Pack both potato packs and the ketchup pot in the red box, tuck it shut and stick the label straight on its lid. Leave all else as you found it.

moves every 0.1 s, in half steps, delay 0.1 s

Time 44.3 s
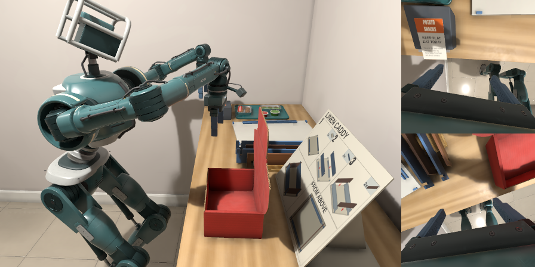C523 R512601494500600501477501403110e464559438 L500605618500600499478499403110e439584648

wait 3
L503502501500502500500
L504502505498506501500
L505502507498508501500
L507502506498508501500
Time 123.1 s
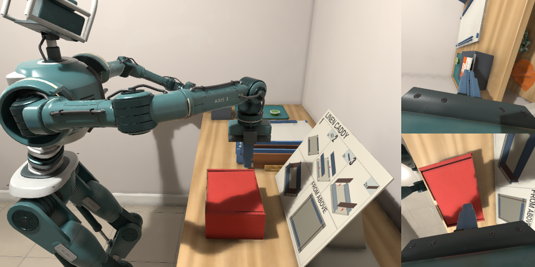C523 R530605434500600500600500494000e464551399 L501619645590533471466594500000e399567619

L459448500
L456442493
L463448479
L478464444
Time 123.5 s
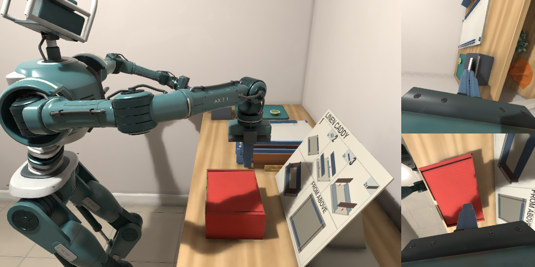C523 R530605434500600500600500494000e464551399 L492609644590533472466594501000e384564619

L494480409e440496493
L503488390e453498492
L508490388e464498492
L508494388499502498500
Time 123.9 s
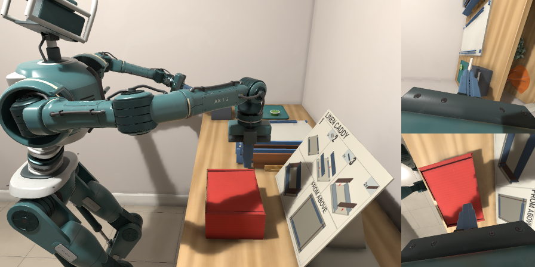C523 R530605434500600500600500494000e464551399 L491604625590533472466594501000e373563618

L508496388
L509498389
L511496389
L511496389
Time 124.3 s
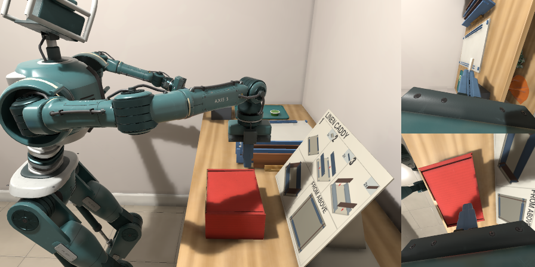C523 R530605434500600500600500494000e464551399 L493604601590533471466594501000e373561618

L511496389499502498500
L512496390
L512494390
L511498389
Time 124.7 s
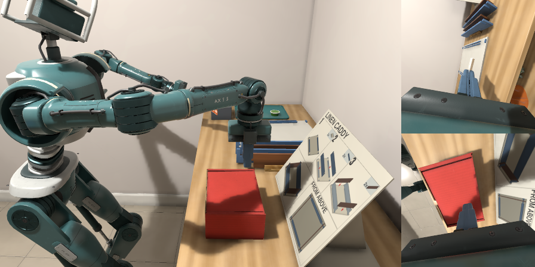C523 R530605434500600500600500494000e464551399 L495603578590532470466594501000e381560619

L511498389500502500500
L512498390
L512496390
L513498388
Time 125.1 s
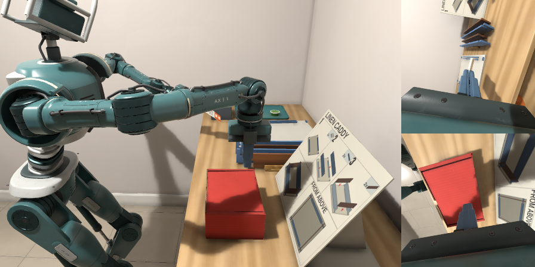C523 R530605434500600500600500494000e464551399 L497603554589533470466594501000e396568619

L513498388
L511498389
L512496390
L512496390499502498500
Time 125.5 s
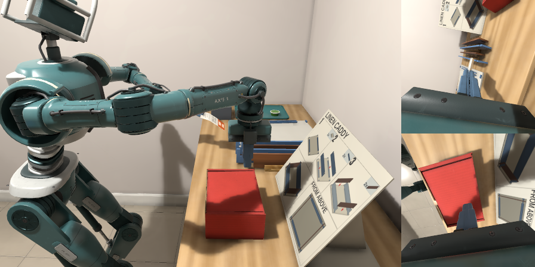C523 R530605434500600500600500494000e464551399 L499603530589533469466594501000e418581611

L511498389
L511500389
L511500389e591536409
L511500389e583528404
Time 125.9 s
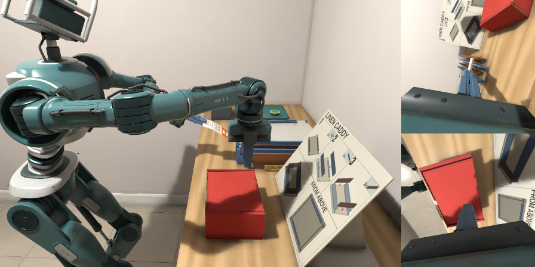C523 R530605434500600500600500494000e464551399 L502602506589533469466594501000e438591594

L512500390e571524398
L512500390500502500500
L511500389
L509500389
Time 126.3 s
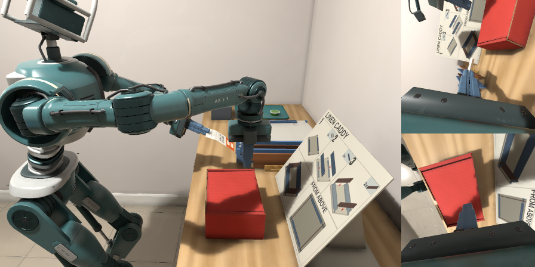C523 R530605434500600500600500494000e464551399 L505603483589533468466594501000e452596571

L509500389
L512500390501502497500e528498392
L512502390e520492395
L512502390e511492395
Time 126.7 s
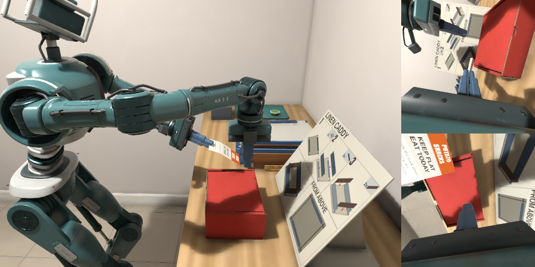C523 R530605434500600500600500494000e464551399 L507603459589533468466594502000e457596547

L511504393e501494397
L509508409e495494413
L508512431
L504508463
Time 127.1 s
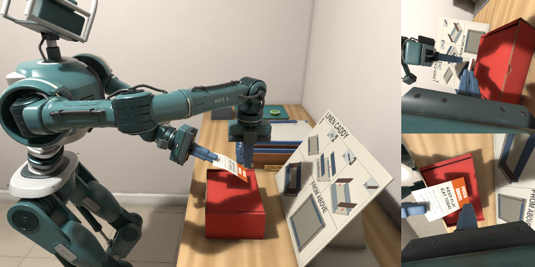C523 R530605434500600500600500494000e464551399 L509604438589533468466594502000e457595528

L502504488
hold
hold
L500520500
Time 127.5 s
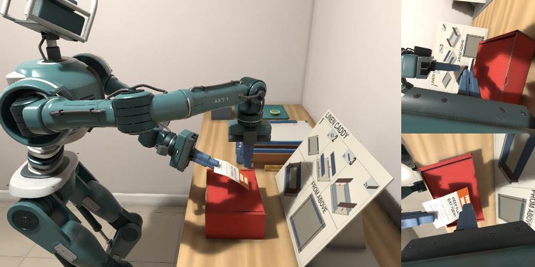C523 R530605434500600500600500495000e464551399 L509605435589533468466594502000e456595527

R500504500 L498538501
R498530501 L499548503
R496558500500498500500 L501546502
R496574500 L501544502500498500500
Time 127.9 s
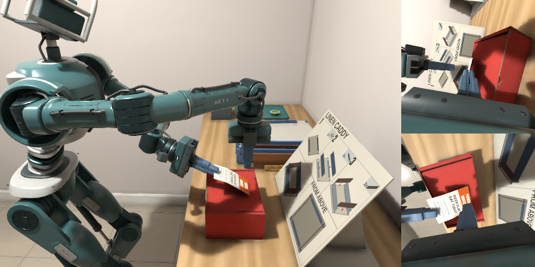C523 R530609434500600500600500495000e464554398 L509613435589533468466594502000e454599527

R496570502500498500500e501528497 L501538502
R498554501e500516500 L498522501
R500538500
R500528500
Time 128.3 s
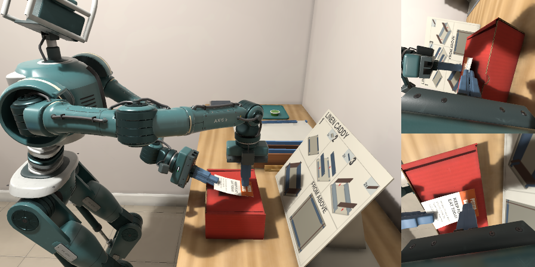C523 R529622434500600500600500496000e465558398 L509619435589533468466594502000e453601527

R500526500
hold
R500522500
hold
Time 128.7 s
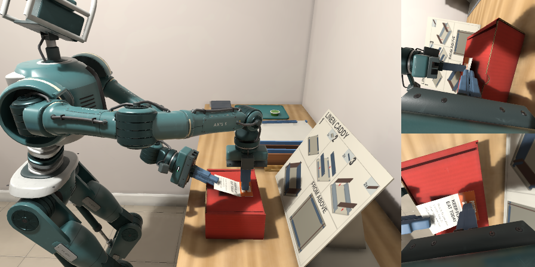C523 R529624434500600500600500496000e465559398 L509619435589533468466594501000e453601527

hold
L499500498503500501514
L499498498
hold
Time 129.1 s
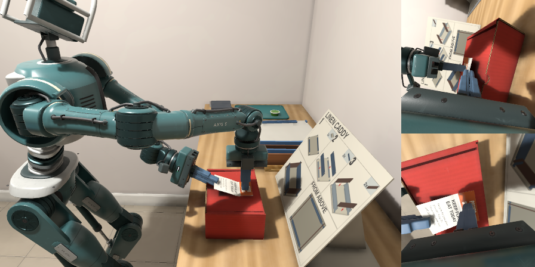C523 R529624434500600500600500496000e465559398 L509619435589533468465594501000e453601527

L496496500
L481492506
R500518500 L462486512
R501504497 L443482520e501502523
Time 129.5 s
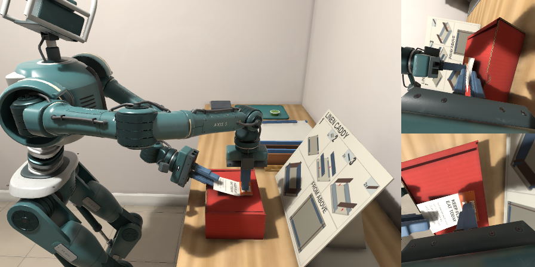C523 R529624434500600500600500496000e465559398 L507618436589533468466594501014e453602529

R495488498 L452488536500498500536e503502533
R467484499 L454490555
R440490502 L454492570500500500500
R451510502 L463496566
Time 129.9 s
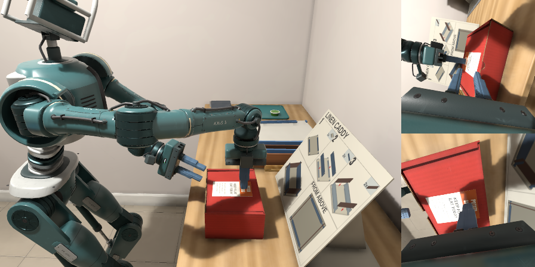C523 R525622434500600500600500496000e462557392 L496615445589533468466594501037e454603539

R478526501 L475500552
R496528500 L487502530
R499524498500500500500
hold
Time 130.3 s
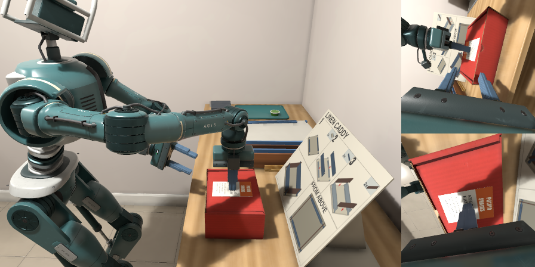C523 R520624434501600500600499496000e461558390 L491614454589533468466594502050e453605545

R499522498
R499504498
R493488499
R465484500e486484478
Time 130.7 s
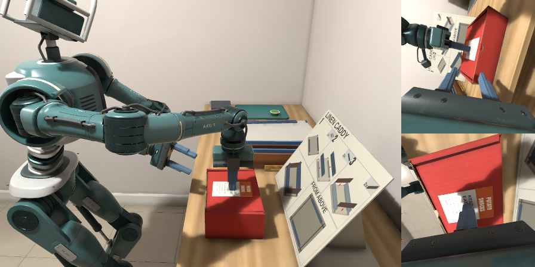C523 R520624434500600500600500496000e461558389 L492615454589533468466594502050e453605545

R442490501e479484466
R452512501
R481528502
R494528501
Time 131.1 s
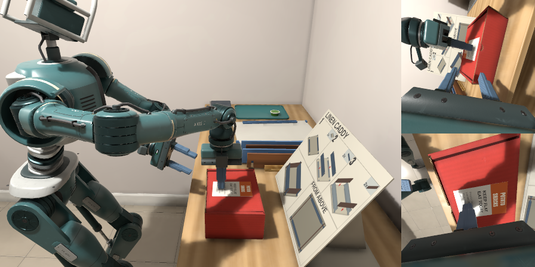C523 R511624435501600500600499496000e457557384 L492615454589533468466594502050e453605545

R498526501
hold
hold
hold
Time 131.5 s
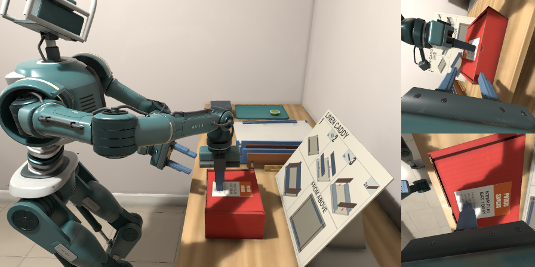C523 R511624435501600500600499496000e457557384 L491615454589533468466594502050e453605545

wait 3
L504502500
L506502499
hold
hold
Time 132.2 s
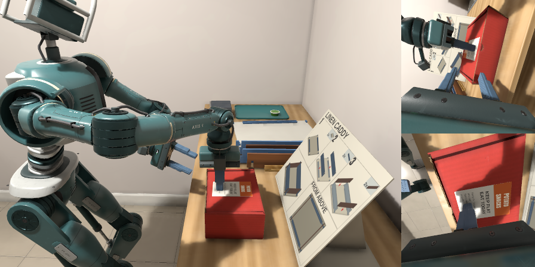C523 R511624435501600500600499496000e457557384 L492615454589533468466594502050e453605545

hold
R498500501
R497474499499500503540
R499440494501500502540
R500416485500500500540e490464491
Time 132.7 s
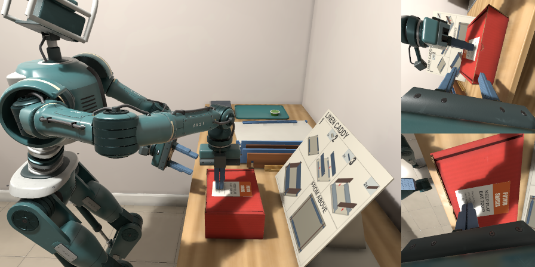C523 R511618434500600500600500496010e457555383 L492615454589533468466594502050e453605545

R499420468500500500540e481462482
R498434455500500500540
R500450454500500500532
R499464463
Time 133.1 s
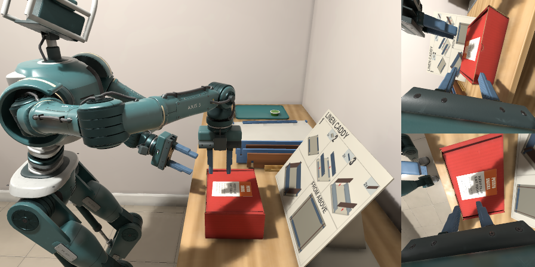C523 R510604426501600500600499496046e452549379 L492615454589533468466594502050e453604545

R500482480
hold
R500500500
R500500500
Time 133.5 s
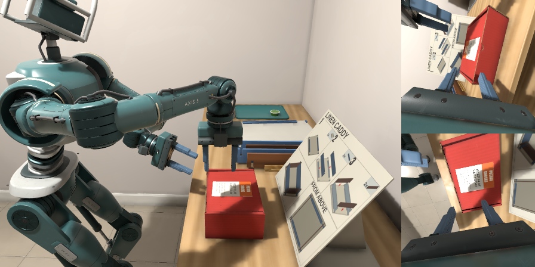C523 R510601423500600500600500496060e451548378 L492615454589533468466594502050e453604545

hold
hold
hold
hold
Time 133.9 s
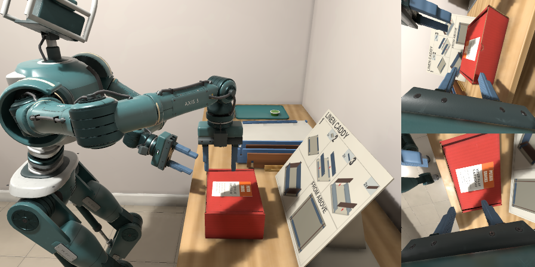C523 R510601423500600500600500496060e451548378 L492615454589533468466594502050e453604545

hold
hold
hold
hold
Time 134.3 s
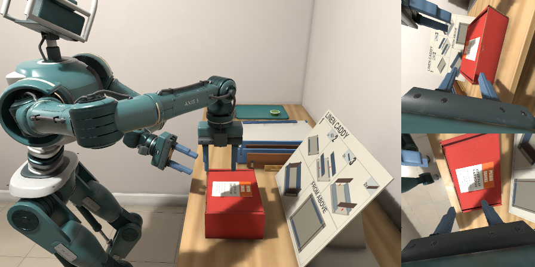C523 R510601423500600500600500496060e451548378 L492615454589533468466594502050e453604545

done
